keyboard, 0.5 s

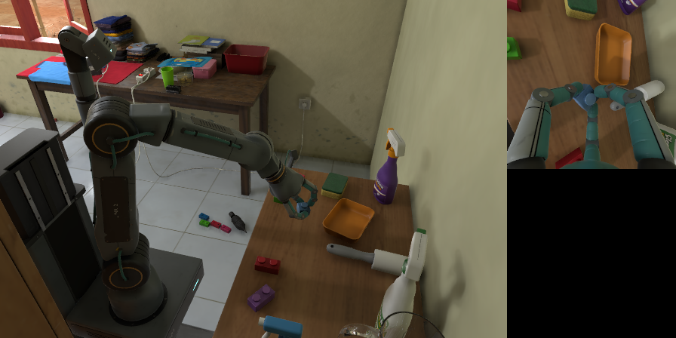R 141 677 766, 56 81 15, 50 -18 -85, 25, tips 0 -23 147, 12 7 143, -20 14 146. Camera 770, 0 59 81, 100 0 0

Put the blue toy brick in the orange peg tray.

> d75 f2 w19 k4 e20 j2 x15 middle -1 -1 0
